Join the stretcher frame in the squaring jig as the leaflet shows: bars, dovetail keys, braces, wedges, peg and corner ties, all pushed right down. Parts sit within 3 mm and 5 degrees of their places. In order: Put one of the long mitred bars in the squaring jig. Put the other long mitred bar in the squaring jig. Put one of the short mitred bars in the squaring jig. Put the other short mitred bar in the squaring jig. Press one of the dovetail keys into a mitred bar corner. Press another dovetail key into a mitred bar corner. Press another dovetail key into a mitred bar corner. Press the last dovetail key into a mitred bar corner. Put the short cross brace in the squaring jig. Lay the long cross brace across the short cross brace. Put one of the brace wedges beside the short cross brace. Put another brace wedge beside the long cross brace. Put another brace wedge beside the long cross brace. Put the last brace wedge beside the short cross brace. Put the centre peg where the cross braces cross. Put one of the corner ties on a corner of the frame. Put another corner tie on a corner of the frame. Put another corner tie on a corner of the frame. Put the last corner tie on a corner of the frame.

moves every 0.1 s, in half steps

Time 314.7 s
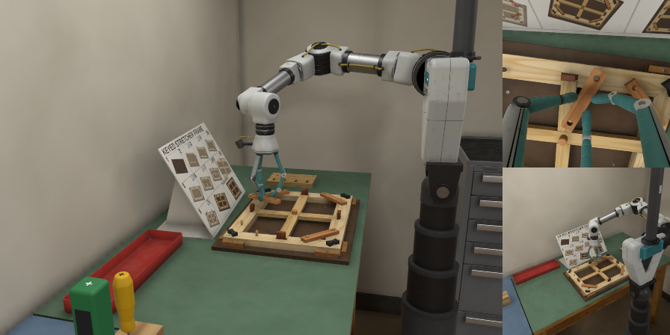C516 R511619592500600499565501576023t500478699i513508698m487508698e563515659

R467498361500534502500
R467498361500536502500
R467498363498536502500
R470498369498534502500
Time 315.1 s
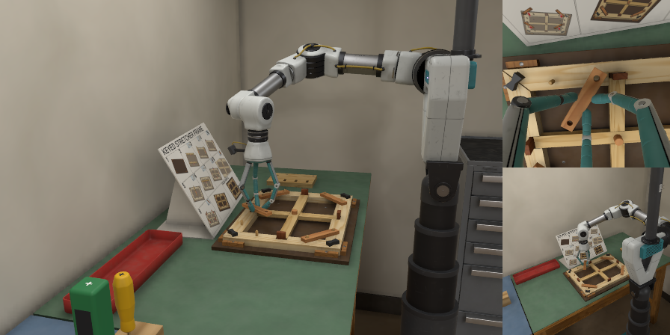C516 R505619569499600499579501561023t500478699i513508698m487508698e553517639

R474500381498530502500
R479504409500524502500
R487508439500516502500
R492508468
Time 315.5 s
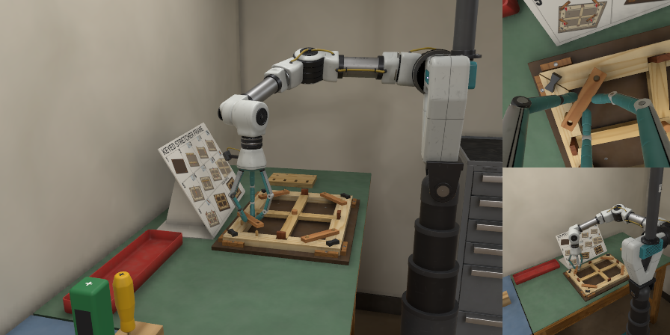C516 R501619553499600499587502549023t500478699i513508698m487508698e549519623

hold
hold
hold
R502504498
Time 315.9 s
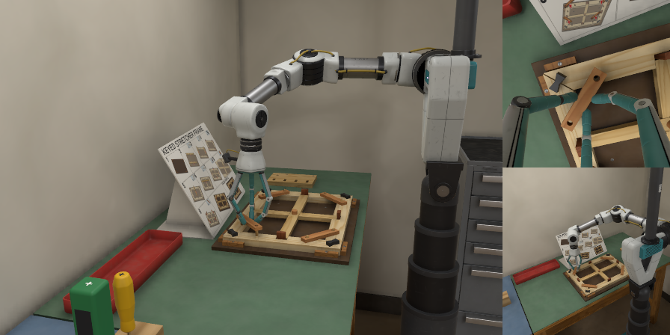C516 R500621551498600499588502548023t500478699i513508698m487508698e549520622

R502510498
R502514498
R502512496
R502508496
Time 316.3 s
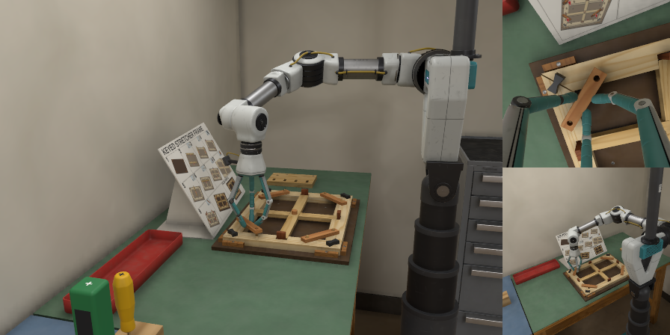C516 R500623551498600499588502548023t500478699i513508698m487508698e549521622

hold
hold
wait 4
R502500498
hold
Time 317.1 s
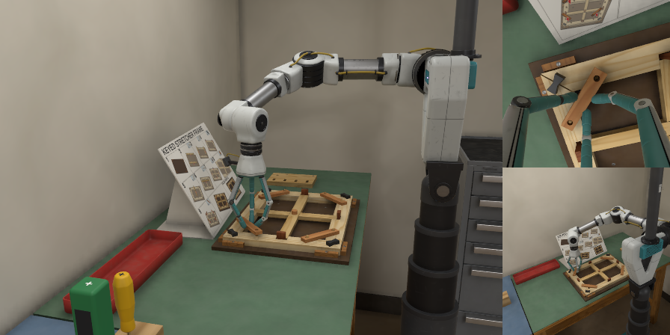C516 R500623551498600499588502548023t500478699i513508698m487508698e549522622

hold
R502504496
R502508496
R502512496
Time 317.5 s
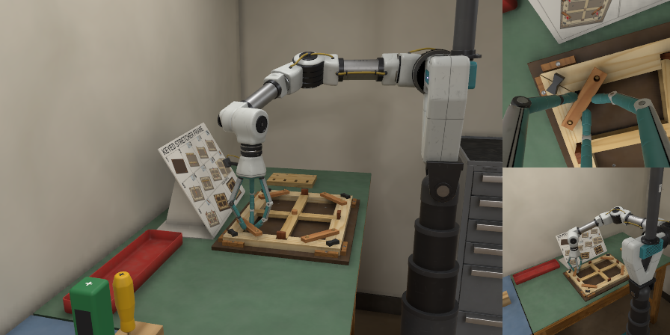C516 R500624551498600499588502548023t500478699i513508698m487508698e549522621

R502512498t500508498i501496499m499496499
R502510498t500503500i500499500m500499500
Rt500499500i501500500m499500500
R502500498500500500500t500498500i501500500m499500500
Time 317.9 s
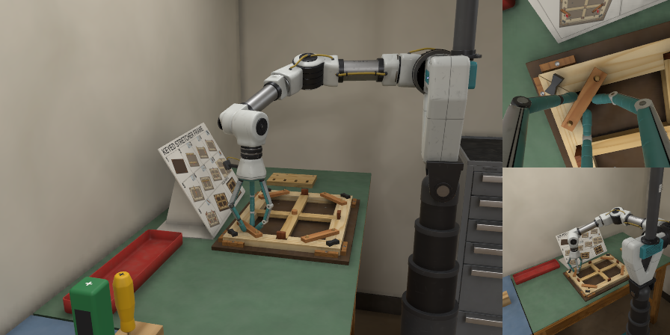C516 R500626551498600499588502548025t500477699i514509698m486510698e549523621

Rt500498500i502500500m498500500
Rt500497500i503501500m497501500
Rt500495500i507503500m493503500
Rt500493501i508504501m492504501
Rt500493501m494503501
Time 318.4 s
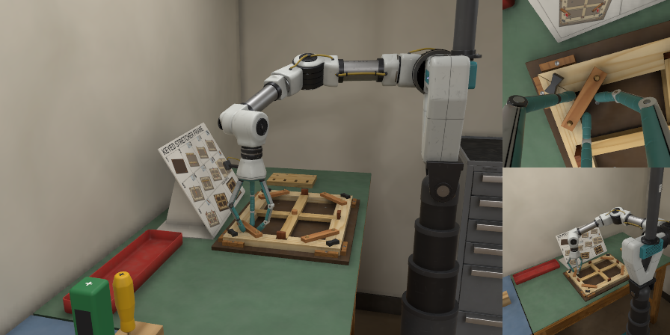C516 R501626551498600499588502548034t500474699i519511698m481512698e549523621

Rt500494501
hold
Rm499500500
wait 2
R502484498
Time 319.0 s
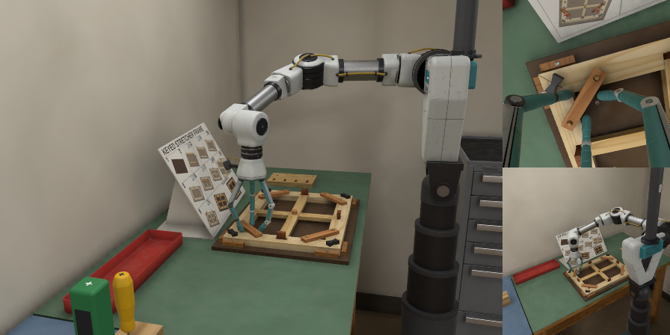C516 R501626551498600499588502548044t500469699i523514699m477514699e549523621

R502466498t500493500i505502500m495502500
R504436500t500489500i510505500m491505500
R512414501t500487500i514508500m487508500
R529398511t500492500m489506500
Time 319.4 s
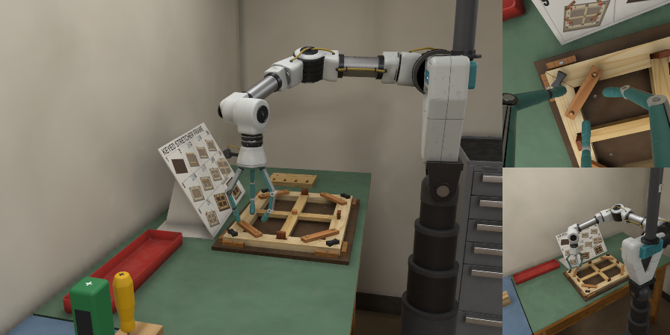C516 R501615551498600499588503547070t500455700i534520699m466520699e549518623

R545392520500500498500t500498500i506504500e516424541
R557388527e523422553
R565388529502500496500
R568388531t500501500
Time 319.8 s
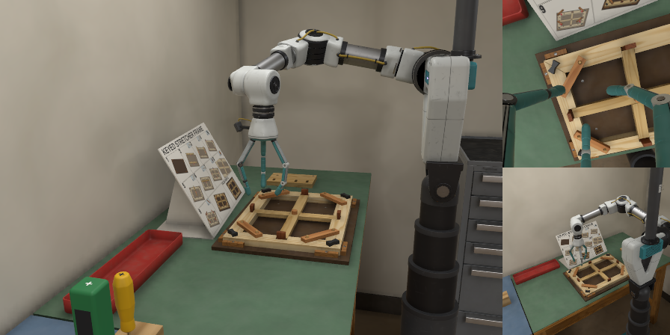C516 R511597556498600499588502548076t500455700i538522699m462522699e553505632

R568390531
R563394529502500498500
R559404525
R547424520
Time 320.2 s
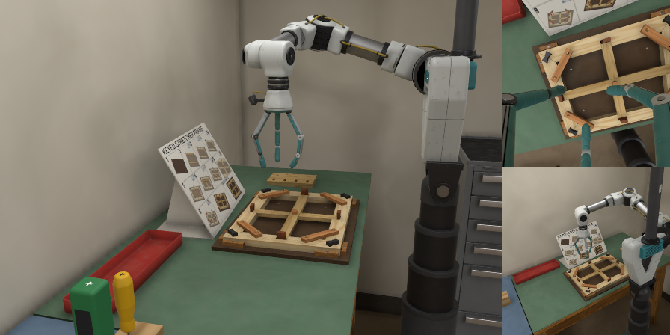C516 R521580561499600499588502548076t500456700i538522699m462522699e559494640

R533446512502500496500
R518470507
hold
hold
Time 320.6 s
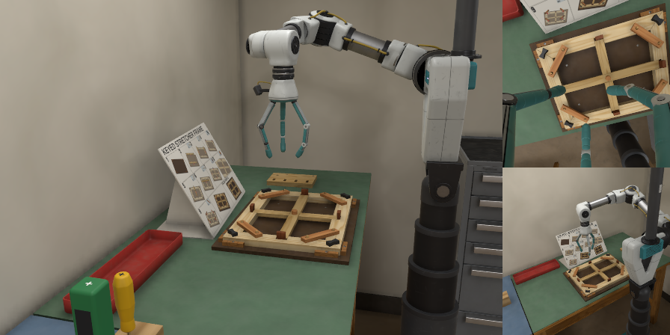C516 R524575563500600500588500548076t500456700i538522699m462522699e561490643

hold
hold
hold
hold
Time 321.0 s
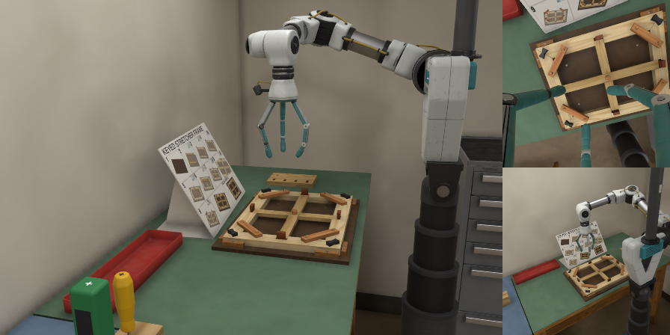C516 R524575563500600500588500547076t500456700i538522699m462522699e561490643

hold
hold
hold
